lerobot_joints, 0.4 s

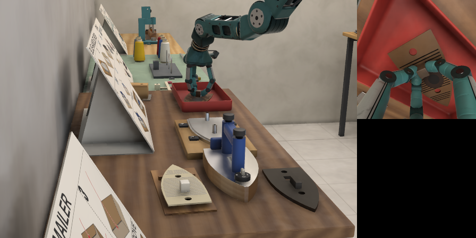R joints 48 33 54 -14 -49 -152, 437 -415 25, 6 1 -100, -36 93 -1, 8, tips 0 -5 153, 22 13 151, -5 3 154. Torso joints 786. Base. Camera 343 1303 452, 8 -95 -29, -100 -9 0
{"j1.pos": 48.0, "j2.pos": 33.1, "j3.pos": 53.9, "j4.pos": -14.4, "j5.pos": -48.5, "j6.pos": -152.2, "grip.pos": 6, "thumb_x.pos": 0.0, "thumb_y.pos": -5.5, "thumb_z.pos": 152.7, "index_x.pos": 22.2, "index_y.pos": 12.8, "index_z.pos": 150.9, "middle_x.pos": -5.4, "middle_y.pos": 3.1, "middle_z.pos": 153.6, "t1.pos": 786.0, "forward.pos": 0.0, "left.pos": 0.0, "turn_left.pos": 0.0}

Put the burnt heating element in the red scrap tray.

{"j1.pos": 48.0, "j2.pos": 33.1, "j3.pos": 53.9, "j4.pos": -14.4, "j5.pos": -48.6, "j6.pos": -152.2, "grip.pos": 18, "thumb_x.pos": 0.0, "thumb_y.pos": -10.5, "thumb_z.pos": 152.8, "index_x.pos": 39.8, "index_y.pos": 23.1, "index_z.pos": 150.4, "middle_x.pos": -8.4, "middle_y.pos": 5.1, "middle_z.pos": 152.6, "t1.pos": 786.0, "forward.pos": 0.0, "left.pos": 0.0, "turn_left.pos": 0.0}
